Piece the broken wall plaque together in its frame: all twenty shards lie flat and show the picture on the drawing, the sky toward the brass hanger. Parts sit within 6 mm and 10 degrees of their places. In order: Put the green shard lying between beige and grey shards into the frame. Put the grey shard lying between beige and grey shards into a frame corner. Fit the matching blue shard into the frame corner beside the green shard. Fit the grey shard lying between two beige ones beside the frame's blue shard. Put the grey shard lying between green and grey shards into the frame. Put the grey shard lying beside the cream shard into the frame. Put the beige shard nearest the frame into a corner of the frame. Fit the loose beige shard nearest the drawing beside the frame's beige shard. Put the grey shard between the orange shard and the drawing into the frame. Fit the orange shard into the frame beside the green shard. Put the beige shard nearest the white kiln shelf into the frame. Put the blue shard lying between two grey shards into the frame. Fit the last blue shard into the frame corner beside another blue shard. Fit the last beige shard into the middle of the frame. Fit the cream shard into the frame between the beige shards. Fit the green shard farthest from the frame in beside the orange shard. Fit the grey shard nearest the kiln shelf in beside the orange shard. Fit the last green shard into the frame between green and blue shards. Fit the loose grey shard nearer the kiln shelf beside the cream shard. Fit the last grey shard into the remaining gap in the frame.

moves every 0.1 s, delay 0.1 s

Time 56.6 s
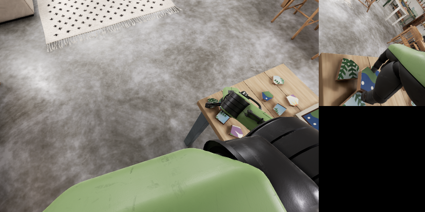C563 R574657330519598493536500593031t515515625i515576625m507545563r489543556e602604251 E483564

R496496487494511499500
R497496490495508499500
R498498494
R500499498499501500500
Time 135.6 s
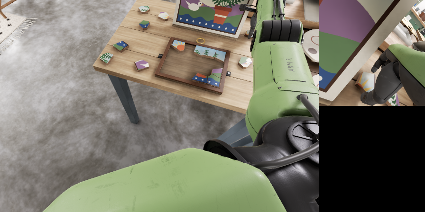C563 R614630417514599493546500589032t515514624i515579625m507544574r490540566e572568331 E483564

Rt500504500i500495500
Rt500504500i500495500
Rt500501500i500499500
Rt501505499i501495499m500500499r500500499
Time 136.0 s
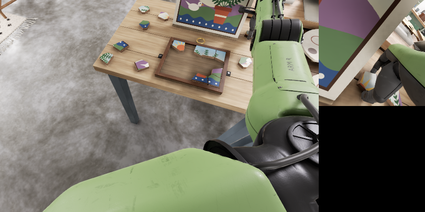C563 R614631417514599494546499589028t515516624i515574625m507544574r490540566e572567331 E483564

Rt501510498i502490498m500500497r500500497
Rt501512498i501489498
Rt501512498i501489498m500500497r500500497
Rm500500497r500500497
Rm500500497
R500497500m500500497r500500497
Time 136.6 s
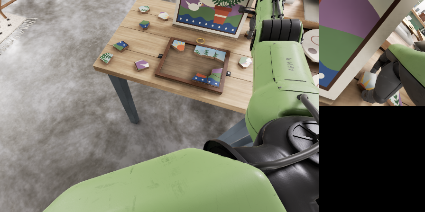C563 R614631417514599494546499589026t515518624i515573625m507544569r490540561e572567331 E483564

R500492500499501500500
R502488502500500498500i501489498m500500497r500501497
R505489504503499495500
R509490506507497492500m500500497r500501498
